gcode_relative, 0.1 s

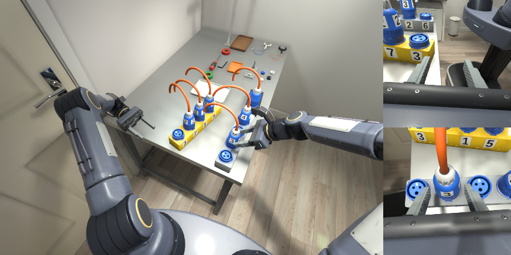R 492 -20 114, 9 67 -74, 99 -14 0, 62. L 417 364 80, -27 -93 -24, -96 28 0, 60. Camera 45 27 697, 58 21 -79, 33 -94 0

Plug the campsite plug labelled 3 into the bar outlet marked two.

T1 G91 G1 X-4.9 Y-9.1 Z11.9
